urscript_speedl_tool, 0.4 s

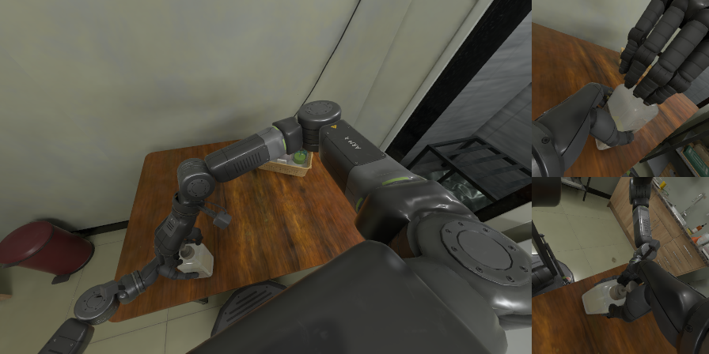R -199 488 143, 0 100 0, -66 1 -75, 45, tips 15 17 124, 21 77 125, 4 76 125, -12 77 122, -28 79 109. L -202 577 142, 91 42 4, 5 1 -100, 60, tips 14 -7 125, 21 -83 126, 4 -83 125, -12 -82 122, -27 -81 109. Base. Head -28 50. Camera 657, 1 78 63, 100 -1 0

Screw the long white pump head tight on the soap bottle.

speedl(in_tool([-0.004, 0.000, -0.001, -0.01, 0.01, -1.02]), a=5) # right
rq_move(138) # right
set_thumb([0.000, 0.000, 0.000]) # right
set_index([0.000, 0.000, 0.000]) # right
set_middle([0.000, 0.000, 0.000]) # right
set_ring([0.000, 0.000, 0.000]) # right
set_little([0.000, 0.000, 0.000]) # right
speedl(in_tool([0.000, 0.000, 0.000, 0.00, 0.00, 0.00]), a=5) # left
rq_move(135) # left
set_thumb([0.000, 0.000, 0.000]) # left
set_index([0.000, 0.000, 0.000]) # left
set_middle([0.000, 0.000, 0.000]) # left
set_ring([0.000, 0.000, 0.000]) # left
set_little([0.000, 0.000, 0.000]) # left
set_base([0.000, 0.000, 0.000])
set_head([0.00, 0.00])
